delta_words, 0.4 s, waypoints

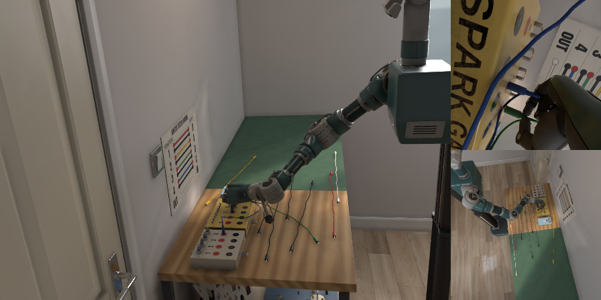R -36 771 1568, -22 37 90, -97 -1 -24, 0, tips 17 36 107, 19 54 109, 6 43 74, -10 40 66, -22 39 60. Base. Camera 851, -3 34 94, 100 8 0

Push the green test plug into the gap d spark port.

R right 0t502519489i504483487m500500496r500500496l501501496
